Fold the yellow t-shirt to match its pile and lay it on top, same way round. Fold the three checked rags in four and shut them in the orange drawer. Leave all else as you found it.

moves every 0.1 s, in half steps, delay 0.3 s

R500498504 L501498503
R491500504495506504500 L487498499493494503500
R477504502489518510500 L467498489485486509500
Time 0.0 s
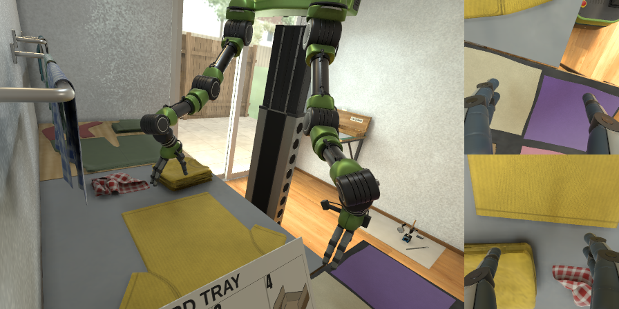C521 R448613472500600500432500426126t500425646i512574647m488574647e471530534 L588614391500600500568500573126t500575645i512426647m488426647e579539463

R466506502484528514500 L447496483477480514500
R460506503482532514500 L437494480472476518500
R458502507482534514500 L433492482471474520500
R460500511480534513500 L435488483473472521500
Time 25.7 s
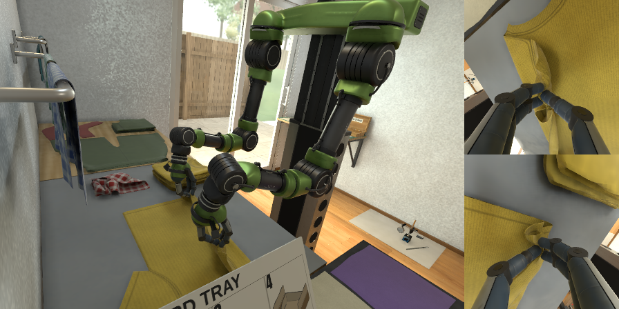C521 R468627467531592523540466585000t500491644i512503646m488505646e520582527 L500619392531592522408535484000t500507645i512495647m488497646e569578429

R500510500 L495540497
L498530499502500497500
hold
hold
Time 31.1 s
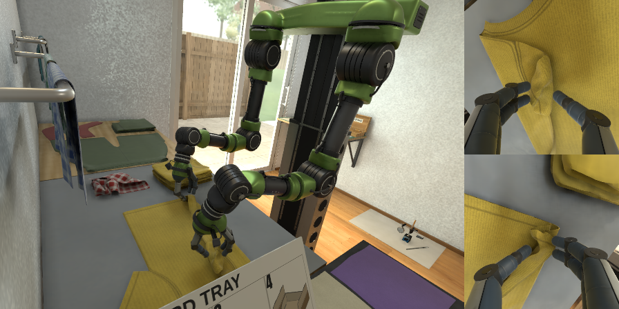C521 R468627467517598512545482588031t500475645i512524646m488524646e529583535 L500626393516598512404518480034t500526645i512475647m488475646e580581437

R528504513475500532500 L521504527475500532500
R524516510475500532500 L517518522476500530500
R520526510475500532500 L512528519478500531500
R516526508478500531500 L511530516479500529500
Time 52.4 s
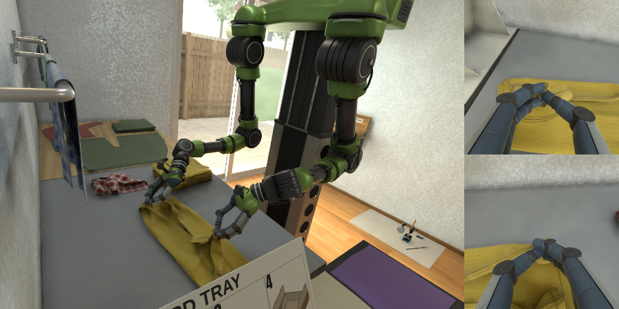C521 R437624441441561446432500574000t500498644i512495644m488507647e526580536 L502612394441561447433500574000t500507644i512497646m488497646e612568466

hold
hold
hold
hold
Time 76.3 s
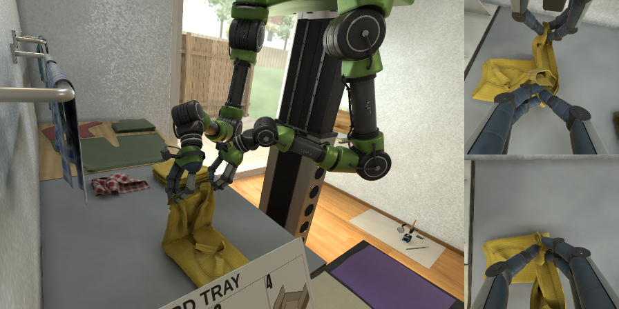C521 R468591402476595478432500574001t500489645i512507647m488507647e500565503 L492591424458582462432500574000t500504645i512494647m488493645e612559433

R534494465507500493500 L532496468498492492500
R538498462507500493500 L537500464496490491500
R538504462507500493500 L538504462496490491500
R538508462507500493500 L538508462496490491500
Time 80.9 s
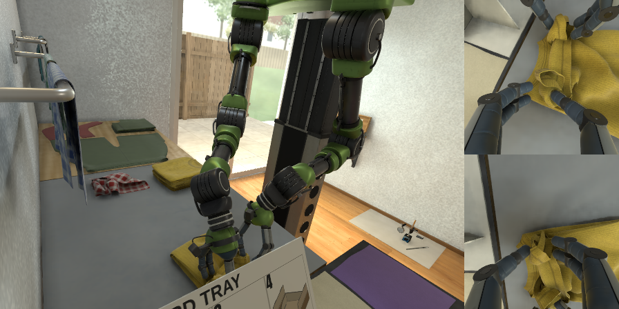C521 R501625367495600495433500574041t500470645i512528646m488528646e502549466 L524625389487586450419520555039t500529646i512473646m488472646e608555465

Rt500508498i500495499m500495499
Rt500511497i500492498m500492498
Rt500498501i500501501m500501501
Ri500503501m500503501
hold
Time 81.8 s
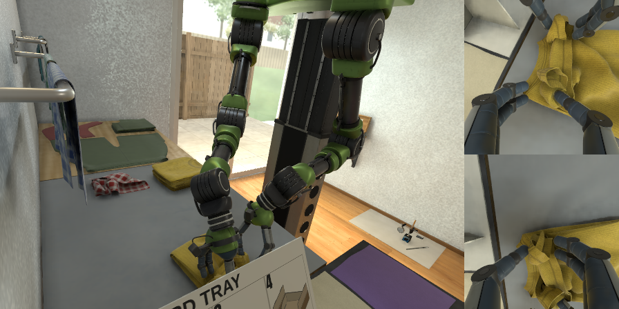C521 R501625367495600495433500574039t500471645i512528646m488527647e502549466 L524625389487586450419520555039t500529645i512472647m488472646e608555465

R501446503 L498446503
R501446503 L498446503
R493458515499498497500 L498452503
R483474534494498494500 L500458504500500504500
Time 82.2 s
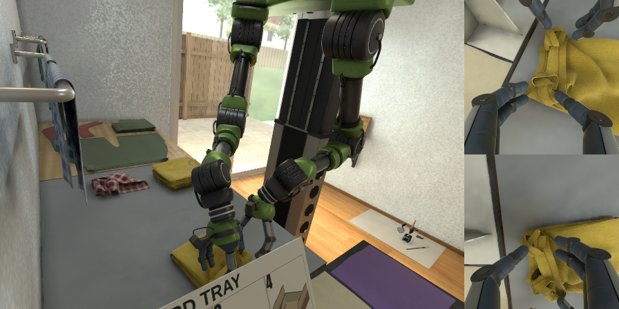C521 R501617367495600495433500574040t500471646i512528646m488528647e502550468 L524617389487586450419520555040t500529645i512472647m488472646e609554466

R475490555492498490500 L499466506501498506500
R471498565490500486500 L499470509500498507500
R469500568490500486500 L498470511500498507500
R470500566490500486500 L498472511500498507500
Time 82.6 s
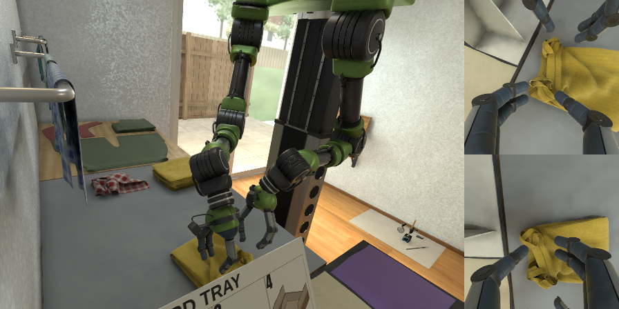C521 R499612371497600493432504574040t500471646i512528646m488528647e501554474 L524610389485585450419518555040t500529645i512472647m488472646e609554467

R470500566491498487500 L499470509500498507500
R470502566491498487500 L499472506500498507500
R468502565490500486500 L500472507499498506500
R470502566490500486500 L499472509499498506500
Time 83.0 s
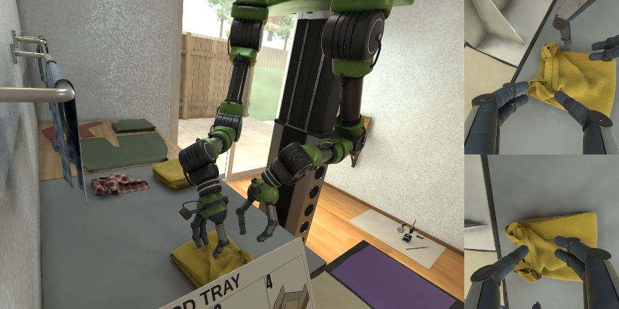C521 R494612382505599487433513573040t500471646i512528646m488528647e499560486 L523605391482585450417515554040t500529645i512472647m488472646e611553468

R471502565490500486500 L499470509500498507500
R471502565490498486500 L499470509500498507500
R471502565491498487500 L497470508500498507500
R468500565491500487500 L497472508500498507500
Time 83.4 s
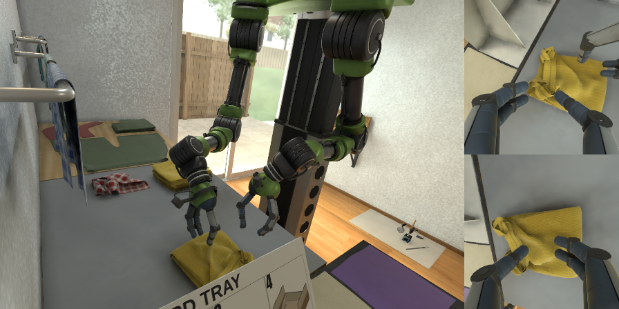C521 R489612392513597481434523572040t500471646i512528646m488528647e499564497 L523601392480584450416512554040t500529645i512472647m488472646e612551469

R468502565491500487500 L497472508500498507500
R470502564490500486500 L500472507500498507500
R477502552492498490500 L500476507
R487500532
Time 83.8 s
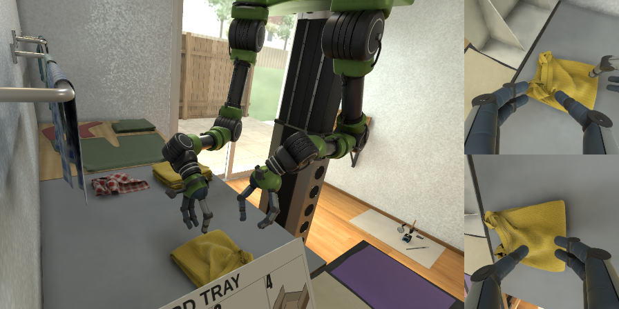C521 R484613403520595475436532570040t500471646i512528646m488528647e500566506 L523596393477584450415508553040t500529645i512472647m488472646e613550470

hold
hold
hold
hold
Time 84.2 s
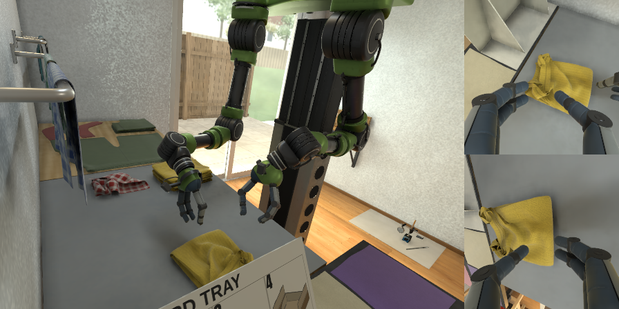C521 R481613409525593472437537568040t500471646i512528646m488528647e501567511 L522593394475583450415506552040t500529645i512472647m488472646e614549471

Rt500501500m500499500 L500500500500498500500t500501500i500499500m500499500
R502506501t500503500i500499500m500498500 L494506499506490501500t500510500i500491500m500491500
R504512500502500501500t500507498i500496499m500495499 L487514499512482500500t500515500i500485500m500485500
R506518499503500502500t500502500i500498500m500498500 L481522497516476501500i500487500
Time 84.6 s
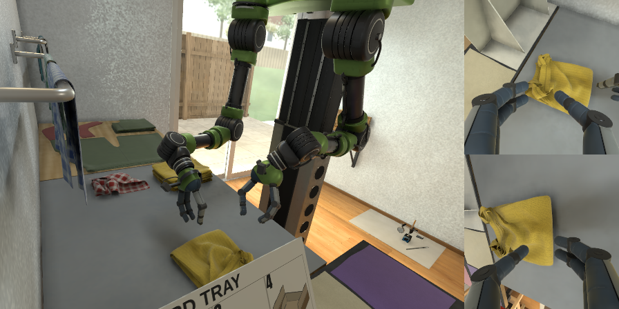C521 R481613409525593472437537568040t500471646i512528646m488528647e501567510 L522593393475583450415506552040t500529645i512472647m488472646e614549471

R506520499t500499500m500500501 L479524496519474500500
R506520499503500502500m500502501 L480524494519474500500
R506520499503500502500m500501500 L480524494519474500500
R506520499504500505500 L479524496519474500500
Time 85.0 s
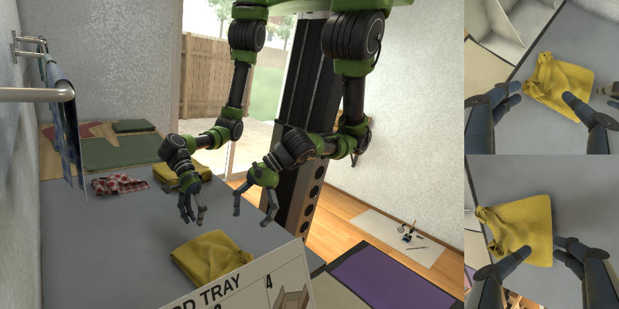C521 R481615409524593474437536569034t500475645i512526646m488525646e501567510 L520596393481587454409502542067t500543646i512458647m488459647e613552465

R507520500 L479524496519472500500
R507518500504500505500 L481524497519472500500
R507518500 L480524494519474500500
R506518499503502502500 L480524494519474500500
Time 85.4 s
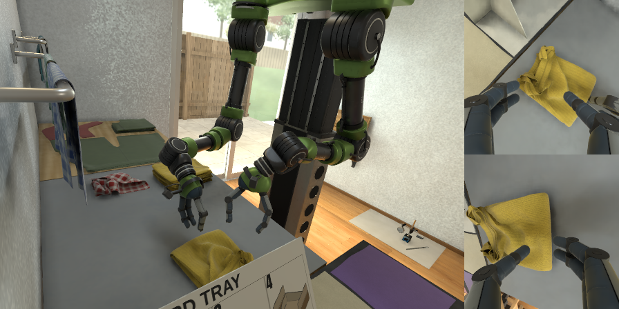C521 R482619409522594476436533569036t500473645i512526646m488526647e501567510 L516601392488592462404498527069t500544645i512458647m488458646e609556460

R506520499503502502500 L480524494519474500500
R504520500502500504500 L480522494517474499500
R506520501504500505500 L482524496517474499500
R506520501 L481524497519474500500
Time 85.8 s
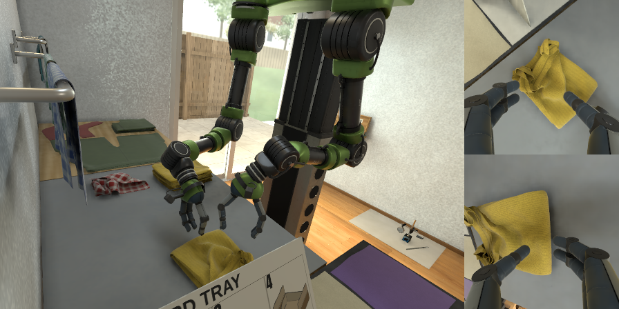C521 R483622408521595478436531570036t500473645i512526646m488526647e501566509 L513605391493595471401496512069t500544645i512458647m488458646e604560455

R507518500503500502500 L481524497519472500500
R507518500503500502500 L480524494519472500500
R507520500505500503500 L480522494519474500500
R507520500 L480524494519474500500
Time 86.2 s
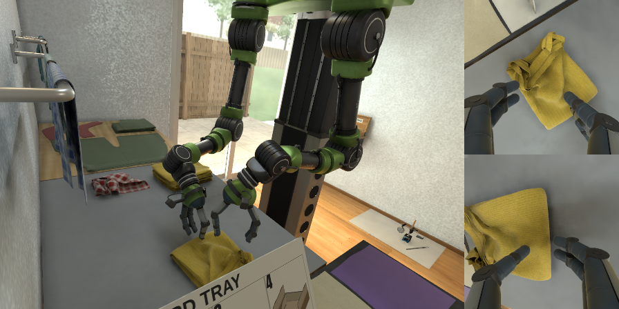C521 R484626408519596480435528571036t500473645i512526646m488526647e501566508 L510609390497598481400496496069t500544645i512458647m488458646e599562451

R506520499502500504500 L482524496519474500500
R507518500502500504500 L482524496519472500500
R506518499502500504500 L482522496516474501500
R504512500 L488514497512482500500
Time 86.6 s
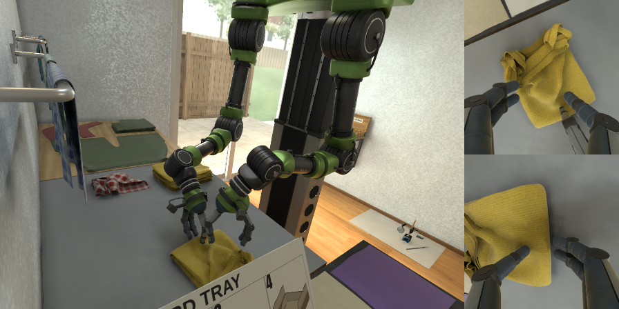C521 R485630408517597482435525572036t500473645i512526646m488526647e501566507 L506614389500600492402498480069t500544645i512458647m488458646e594564447

hold
hold
hold
hold
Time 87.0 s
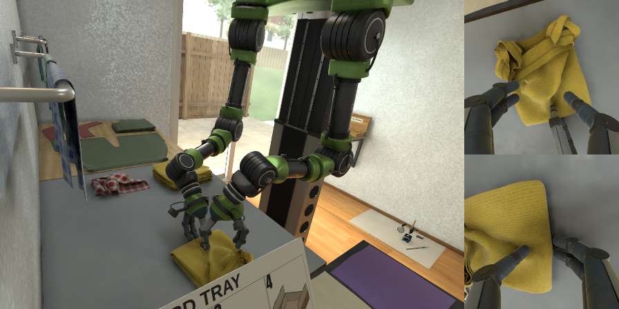C521 R485632408516597483434523572036t500473645i512526646m488526647e501566507 L504617389500600500405500468069t500544645i512458647m488458646e590565445

R502500501
R502502501
hold
hold
R502500501
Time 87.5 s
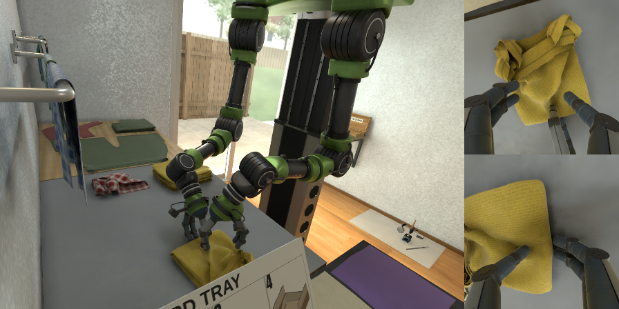C521 R485632408516597483434523572036t500473645i512526646m488526647e501566507 L504617389500600500405500468069t500544645i512458647m488458646e590565445

R502502501
hold
hold
hold
R502502501
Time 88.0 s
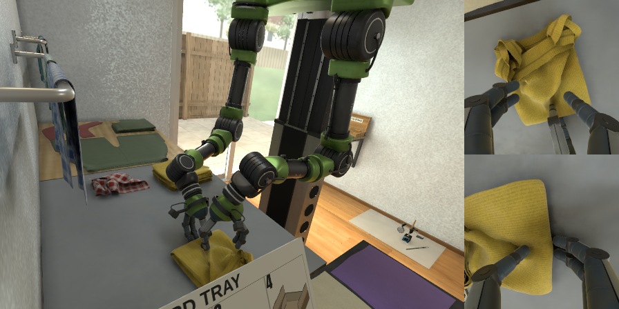C521 R486633408516597483434523572036t500473645i512526646m488526647e501566507 L504617389500600500405500468069t500544645i512458647m488458646e590565445

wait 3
Rt500504500i500496500m500495500
L500500500
R502502501t500504500i500496500
Rt500504500i500496500m500495500
R500502500t500504500i500496500m500495500 L501498503
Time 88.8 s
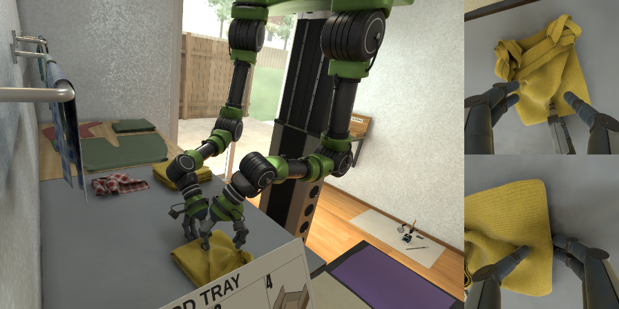C521 R486633408516597483434523572033t500474645i512524646m488524646e501566507 L504617389500600500405500468069t500544645i512458647m488458646e590565445

Rt500504500i500496500
Rt500504500i500496500m500495500
R501502503t500505500i500496500m500495500
Ri500496500
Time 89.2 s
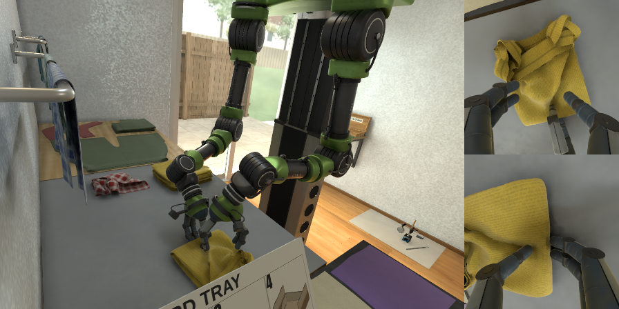C521 R486634407516597483434523572023t500479645i512520646m488518646e501566506 L504617389500600500405500468069t500544645i512458647m488458646e590565445

R502502501t500505500i500496500m500495500
R502502501t500505500i500496500m500495500
Rt500505500i500496500m500495500
Rt500506500i500496500m500495500
